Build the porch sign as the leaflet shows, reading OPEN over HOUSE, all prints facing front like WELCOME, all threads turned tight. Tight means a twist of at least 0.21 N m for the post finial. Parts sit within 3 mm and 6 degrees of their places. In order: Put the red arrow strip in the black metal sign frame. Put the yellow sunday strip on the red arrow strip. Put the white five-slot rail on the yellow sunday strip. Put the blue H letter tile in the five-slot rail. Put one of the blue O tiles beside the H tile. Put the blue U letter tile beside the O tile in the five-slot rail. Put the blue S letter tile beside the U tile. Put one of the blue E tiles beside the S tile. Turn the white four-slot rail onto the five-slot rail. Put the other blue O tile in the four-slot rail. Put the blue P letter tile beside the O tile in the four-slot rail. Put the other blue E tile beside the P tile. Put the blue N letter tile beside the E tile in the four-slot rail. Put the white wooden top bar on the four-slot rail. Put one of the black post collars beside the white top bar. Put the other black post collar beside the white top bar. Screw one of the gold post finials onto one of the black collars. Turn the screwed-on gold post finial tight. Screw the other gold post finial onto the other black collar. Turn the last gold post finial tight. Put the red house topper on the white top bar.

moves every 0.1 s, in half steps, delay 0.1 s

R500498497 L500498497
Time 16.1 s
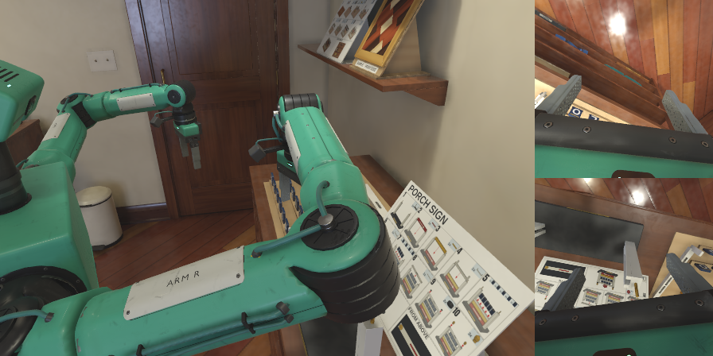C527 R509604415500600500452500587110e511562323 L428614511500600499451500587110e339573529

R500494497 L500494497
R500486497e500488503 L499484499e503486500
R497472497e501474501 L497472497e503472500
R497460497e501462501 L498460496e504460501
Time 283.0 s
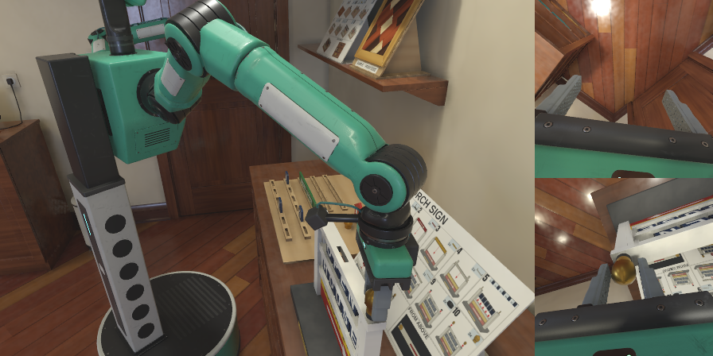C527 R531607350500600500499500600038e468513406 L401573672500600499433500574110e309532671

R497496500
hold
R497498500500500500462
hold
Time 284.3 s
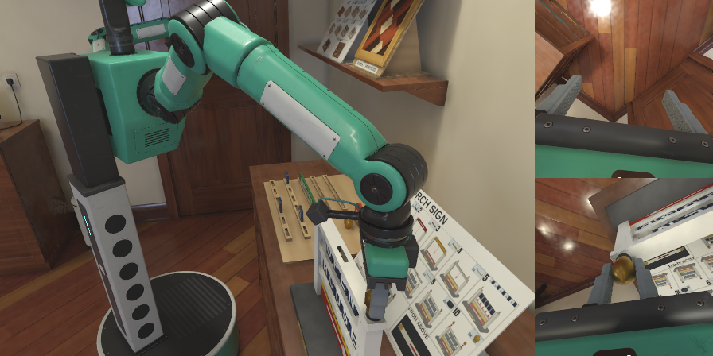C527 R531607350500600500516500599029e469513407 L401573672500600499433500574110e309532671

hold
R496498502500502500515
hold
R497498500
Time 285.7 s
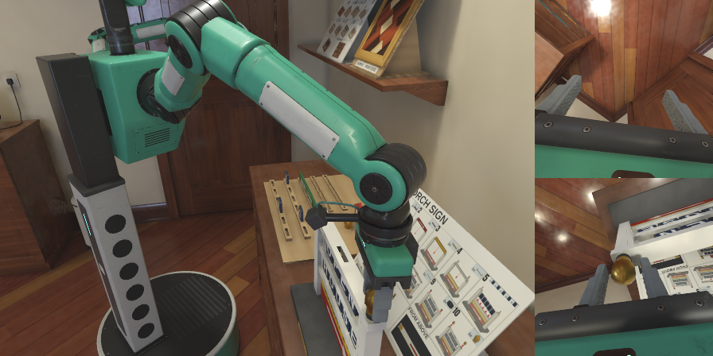C527 R531607350500600500497500600044e468513406 L401573672500600499433500574110e309532671

R497498500500462500500
R499498501500462500500
R497496500500462500500
R497496500500462500500
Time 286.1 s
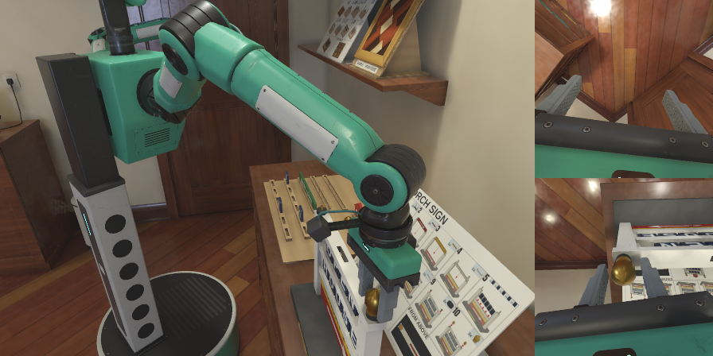C527 R531607350500600500469500595044e466514404 L401573672500600499433500574110e309532671

R497498500500464500500
R497498500500464500500
R497498500500462500500e487510490
R497496500500462500500
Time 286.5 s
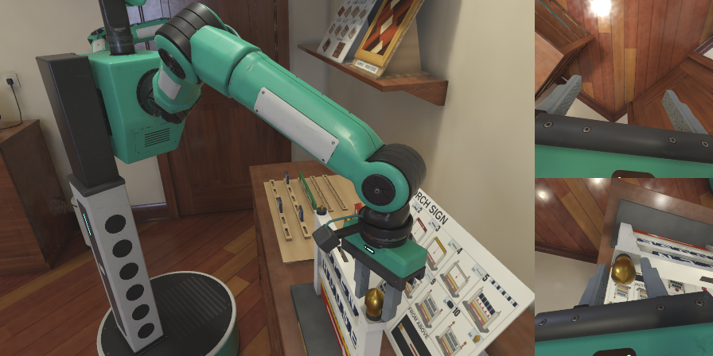C527 R531607350500600500445500583044e464516403 L401573672500600499433500574110e309532671

R497498500500462500500
R497498500499466499500
R497498500500470497500
R497496500500476500500
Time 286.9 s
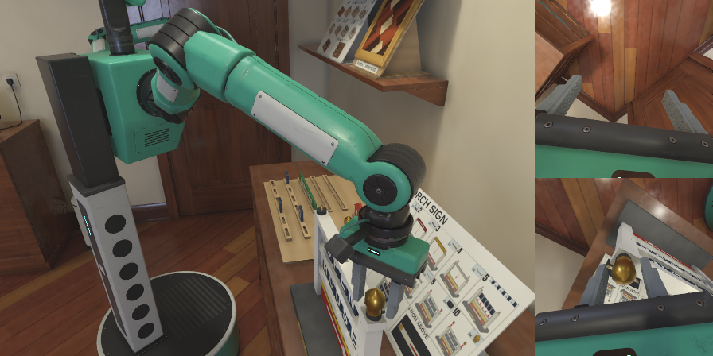C527 R531607350500600500424500565044e462517402 L401573672500600499433500574110e309532671

R497494500500484500500
R497480500500492500500
R497464500
R497454500
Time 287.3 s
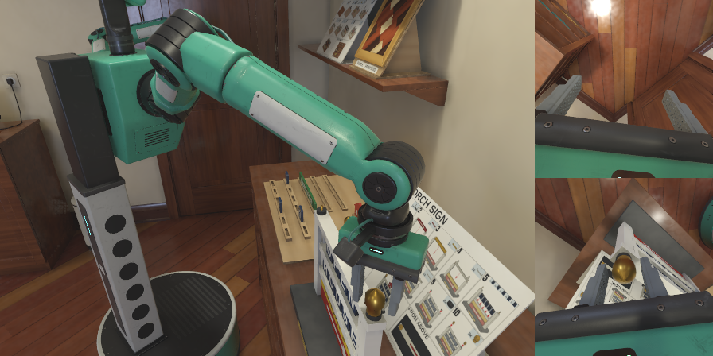C527 R531605350500600500416500555044e461517401 L401573672500600499433500574110e309532671

R499456504
R505472521
R512492542
R520508566500492500500e497482509
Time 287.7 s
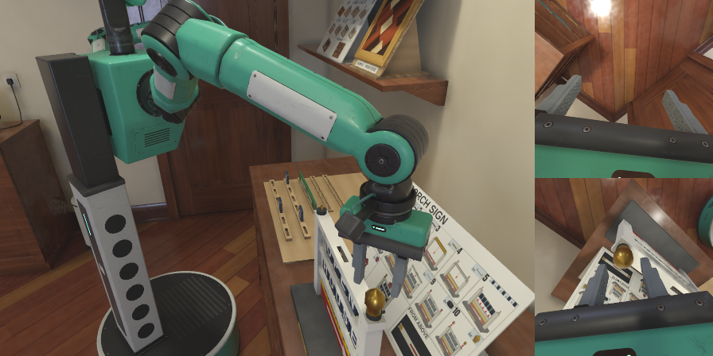C527 R531597352500600499416500555044e460513403 L401573672500600499433500574110e309532671

R525514584500482500508
R529516597501474499500
R530518603501470499500
R530522603500466500500
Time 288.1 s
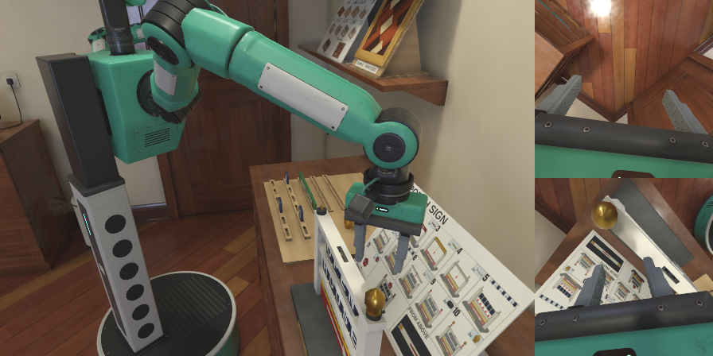C527 R537600368500600499411501545052e460509405 L401573672500600499433500574110e309532671

R527522600500462500500
R525522596503460500500e513504504
R521522591503462500500e513508501
R518522586500462500500e516508501
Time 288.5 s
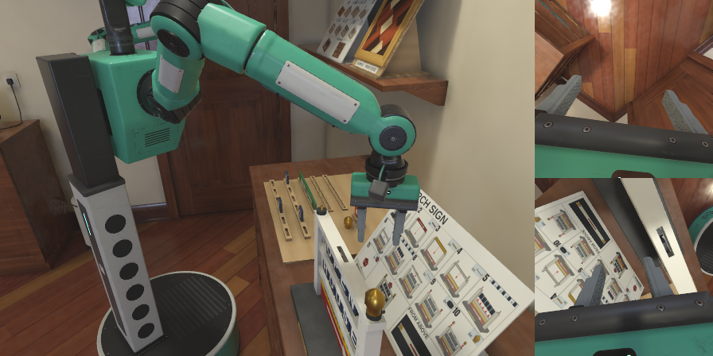C527 R543605389500600499402500520052e463507408 L401573672500600499433500574110e309533671

R516520582500462500500
R515522580501462499500
R512524580501462499500
R509524578500462500500
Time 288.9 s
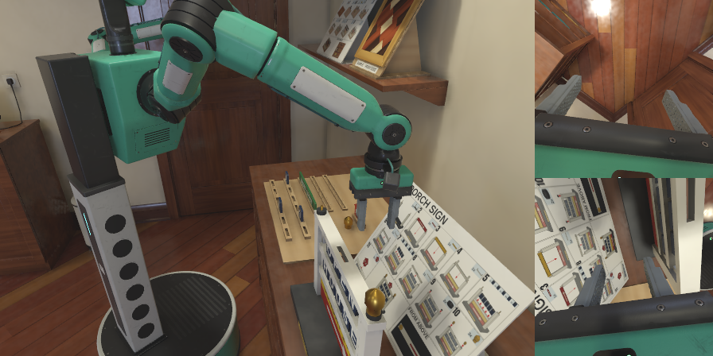C527 R547610407500600499400500492052e467509408 L401573672500600499433500574110e309532671

R508524576500462500500
R505526576501462499500
R502528574501460499500
R499530574500460500500
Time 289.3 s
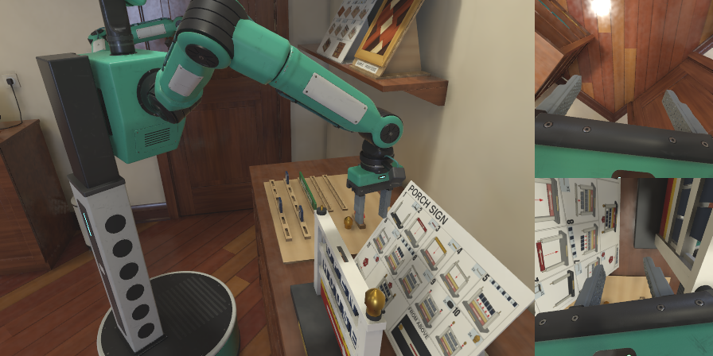C527 R549616424500600499407500464052e472511409 L401573672500600499433500574110e309532671

R498532575500462500500
R496534576500462500500e530534501
R495534575501462499500
R495536575501462499500
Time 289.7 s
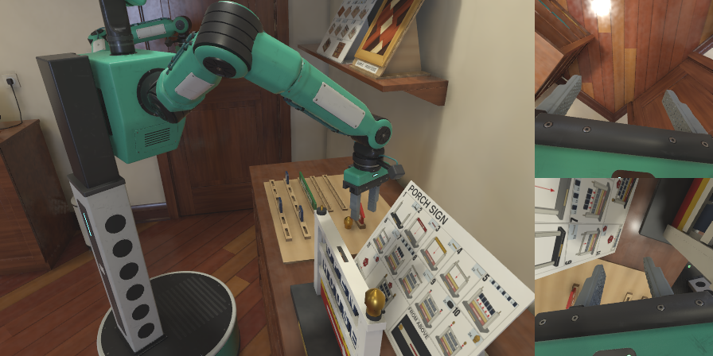C527 R549623440500600499421500439052e478517410 L401573672500600499433500574110e309532671

R496540576500462500500
R499542582500462500500
R502544585500462500500
R504544589500462500500
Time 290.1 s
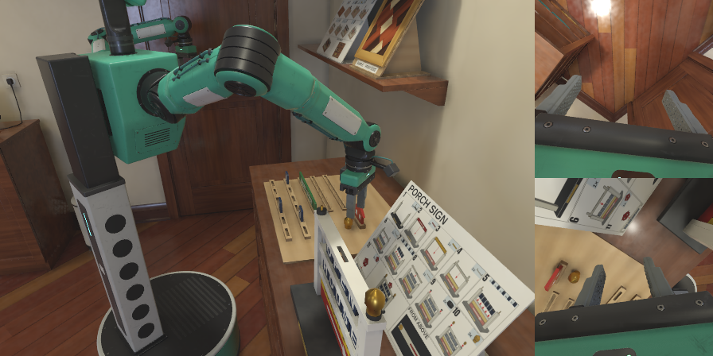C527 R549632456501600499441500419052e486526411 L401573672500600499433500574110e309533671

R507546595501462499500
R510548597501466499500
R512546597500470500500
R517544596500476500500
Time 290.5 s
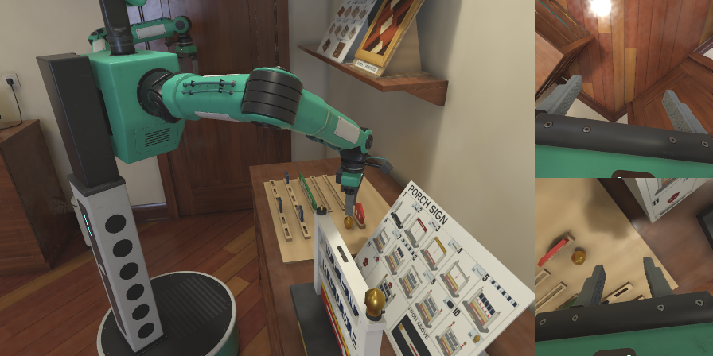C527 R551642476501600499465500406052e496545414 L401573672500600499433500574110e309533671

R518544594501484499500
R516538582501492499500
R513532565
R508526538
